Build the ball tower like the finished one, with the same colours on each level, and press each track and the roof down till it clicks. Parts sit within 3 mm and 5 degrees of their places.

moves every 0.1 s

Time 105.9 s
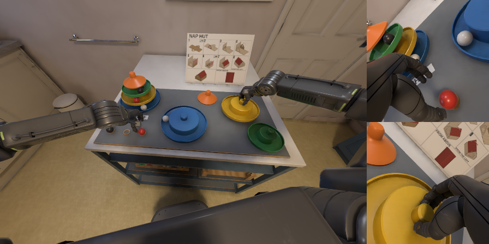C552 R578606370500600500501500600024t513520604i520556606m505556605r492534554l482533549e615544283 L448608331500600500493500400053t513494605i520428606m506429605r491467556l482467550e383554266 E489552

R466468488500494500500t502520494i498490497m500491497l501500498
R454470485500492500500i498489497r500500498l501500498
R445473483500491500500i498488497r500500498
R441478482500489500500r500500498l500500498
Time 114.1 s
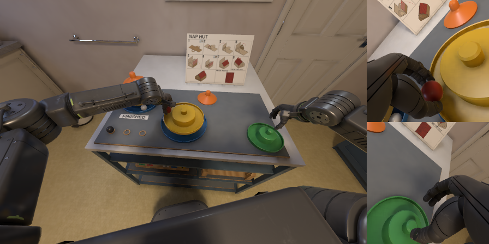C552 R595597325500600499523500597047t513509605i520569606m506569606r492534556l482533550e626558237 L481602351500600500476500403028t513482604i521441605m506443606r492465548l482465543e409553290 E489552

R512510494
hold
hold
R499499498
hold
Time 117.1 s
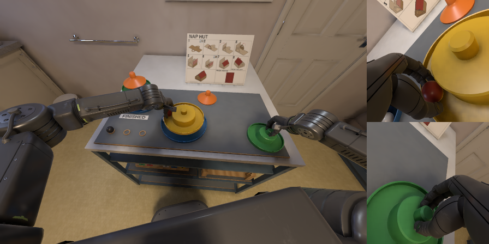C552 R597612325500600500524500597021t513522605i520555606m506555606r492534556l482533550e626557235 L481608350500600500476500403032t513484604i520440605m506441605r492465548l482465543e409556290 E489552

R499493499t500501499i500498499m500498499e500503499 L493479497t500505500i500494500m500493500r500500501l500500501
R498485500t501506498i500495498m499495498r500500499l500500499e500502500 L484477495500499500500t500510500i500489500m500488500r500501502l500501503
R490476503500498500500t501513496i499494498m499494497r500500497l500500498e501499507 L467481492500496500500t500507500r500501505
R480469507500496500500t501515495i499493498m499494497l501500498 L451487489500493500500l501502503
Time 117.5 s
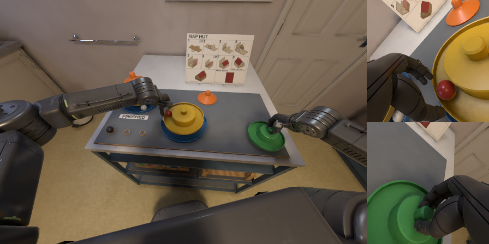C552 R596607325500600500523500597018t513522604i520553605m505553605r492534555l482533549e625558235 L476601349500600500478500403050t513492605i520430605m506430606r492466550l482466546e405552287 E489552

R467466512500493500500l501500498 L440493486500491500500l501501503e460493470
R457466516500491500500t501514496i499492498m500493498r500500498l501501498 L436497485500489500500r500500502l501501502e460494466
R450469518500490500500r500500498 L435499485499488500500r500500502
R446471518500488500500r500500498l500500498 L435501485499487501500l500500502
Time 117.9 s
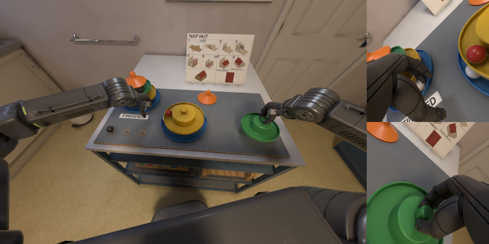C552 R583596331500600500514500599017t513523604i520553605m505553605r492534552l482534547e626554247 L455599345501600501490501401053t513493604i520428605m506428606r492467554l483467548e391550276 E489552

R444474518500487500500 L434503485499487501500
R442476517500486500500m500493497r500500498l500500498 L434504484500487501500r500500501
R441479516500486501500 L434505484500487500500e474499459
R440480514501485501500 L435507485500487500500e479499462
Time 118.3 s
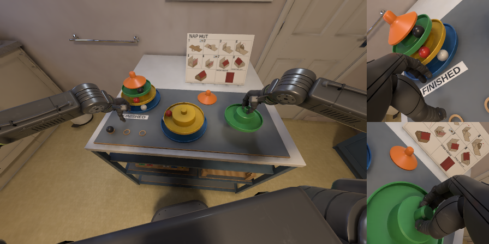C552 R563587337500600499497501600017t513523604i520553605m505553605r492533550l482534545e623547267 L431601340500600500506500400053t513493604i520428605m506428606r492467555l482467550e380551261 E489552

R440482513501485501500r500501498l500501498 L439511486500489500500e483500465
R439483512501485500500 L445515487500491501500
R439484511500486500500e468476549 L459516490500494501500
R438486510500486500500e465477546 L474515493500496500500
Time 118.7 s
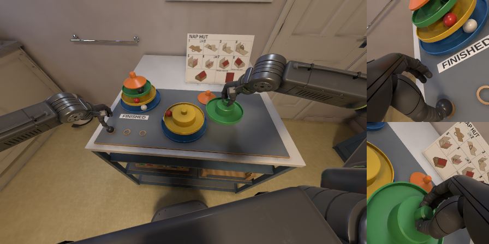C552 R541582342501600500479501598017t513523604i520553605m505553605r492534548l482535543e614539285 L412606336500600500518500402053t513493604i520428605m506428606r492467555l482467550e375552249 E489552

R438487509500486501500r500501499e463478542 L488510496
R438489508501487501500
R438492506501488501500
R439495505500489501500
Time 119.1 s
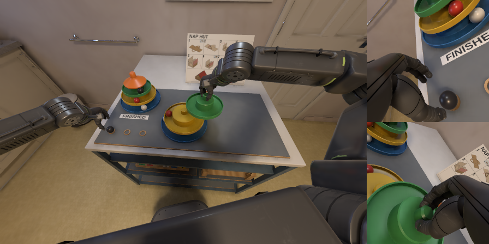C552 R519578345501600500464501593017t513523604i520553605m505553605r492535547l482535543e600532299 L409608335500600500519500402053t513493604i520428605m506428606r492467555l482467550e374552247 E489552

R445502503500491501500
R454508502500493501500e464497523
R470513501501495501500
R484514500
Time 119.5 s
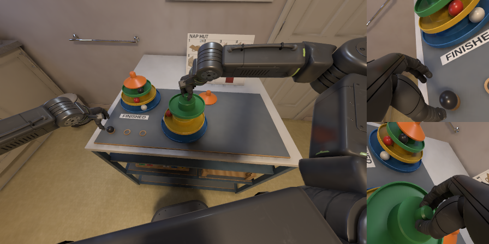C552 R502580347500600499455501589017t513523604i520553605m505553605r492535547l482535543e587530308 L409608335500600500519500402053t513493604i520428605m506428606r492467555l482467550e375552247 E489552

R495510500 L501499499
R500505500500499500500
hold
R501500499500500500500
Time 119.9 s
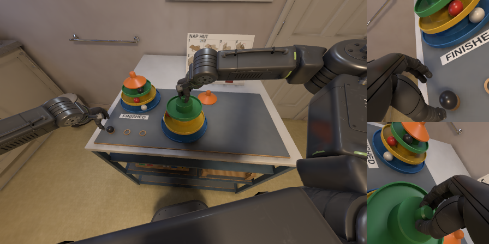C552 R500583347500600500453501588017t513523604i520553605m505553605r492535547l482535543e585532309 L409608335500600500519500402053t513493604i520428605m506428606r492467555l482467550e374552247 E489552

hold
R501499499
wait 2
R502499499 L501499499
R503499499 L502499499
hold
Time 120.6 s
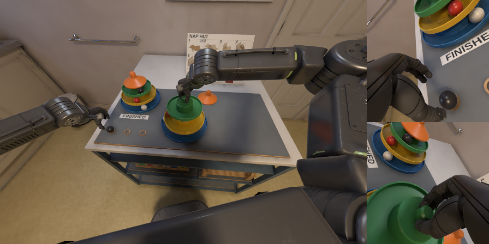C552 R501583347500600500454500589017t513523604i520553605m505553605r492535547l482535543e586532309 L409608335500600500519500402053t513493604i520428605m506428606r492467555l482467550e374552247 E489552

hold
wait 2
R500500499 L500500499
R500503499501500501500 L501502499
R499505499 L501505499
